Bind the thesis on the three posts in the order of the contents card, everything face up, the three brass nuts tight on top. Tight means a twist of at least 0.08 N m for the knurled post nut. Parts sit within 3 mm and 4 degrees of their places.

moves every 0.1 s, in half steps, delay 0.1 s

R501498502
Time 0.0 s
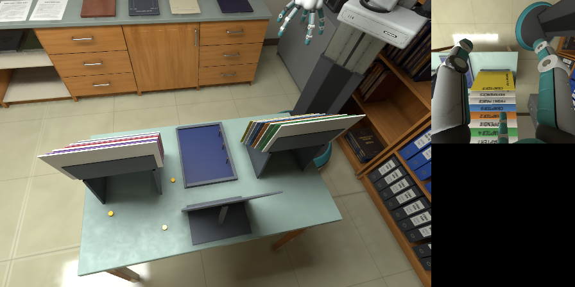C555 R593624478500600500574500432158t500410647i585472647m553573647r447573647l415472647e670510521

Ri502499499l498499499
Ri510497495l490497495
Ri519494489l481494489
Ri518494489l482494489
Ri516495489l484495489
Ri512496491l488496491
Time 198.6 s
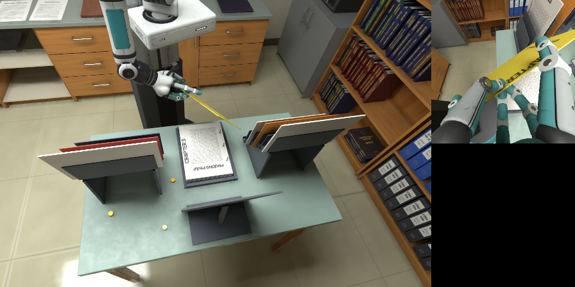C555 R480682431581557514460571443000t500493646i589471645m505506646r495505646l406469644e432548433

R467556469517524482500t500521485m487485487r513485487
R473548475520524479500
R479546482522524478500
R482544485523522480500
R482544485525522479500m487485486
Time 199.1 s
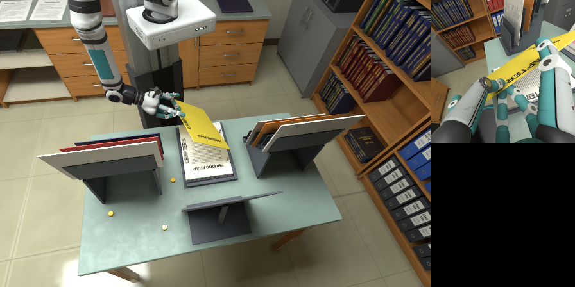C555 R473696423592539504465587466000t500493646i589471645m506505646r495505646l406469644e416573424

R483546487525522479500
R486542490522520482500
R489534493517514486500
R495522497510510492500
R498508501505504496500
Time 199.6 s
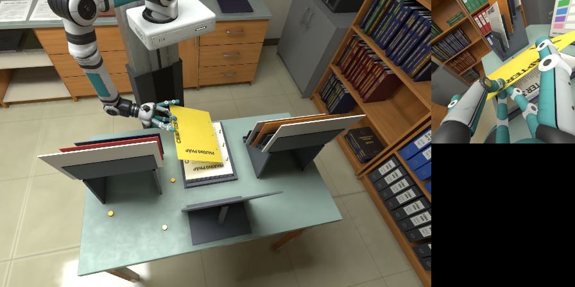C555 R469707419597524494476596490000t500493646i589471645m506505646r495505646l406469644e408591423

R501500502
hold
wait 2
Rt500520485r513485486
R503498503
hold
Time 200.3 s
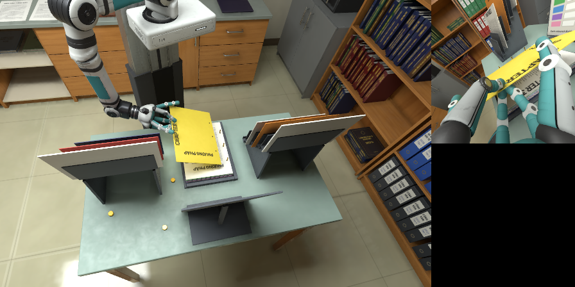C555 R469708419597523494476597491000t500493646i589471645m506505646r495505646l406469644e408591423

R503500501
hold
hold
R513500494497502499500
R527504487497502497500
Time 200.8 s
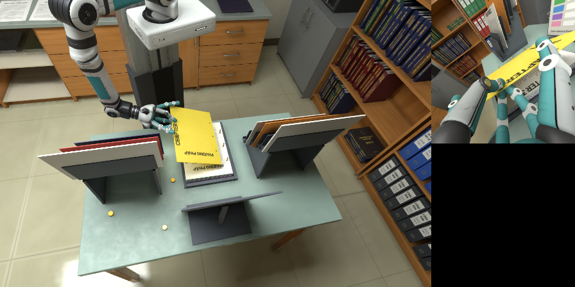C555 R470708419597523494476597491000t500493646i589471645m506505646r495505645l406469644e409592422

R537508479496500495500
R539508479496500495500
R536506480496500495500
R529506484497500497500
R516504493
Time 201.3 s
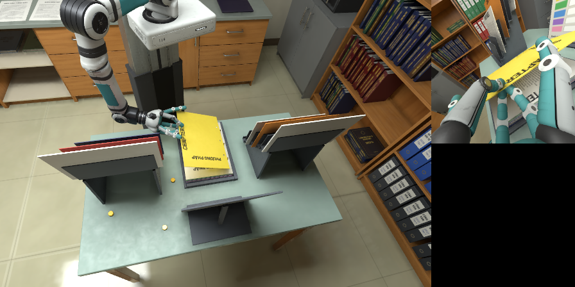C555 R479710413598519493480597488000t500493646i589471645m506505646r495505645l406469644e418596417

hold
hold
Rt500520486r514485486
hold
hold
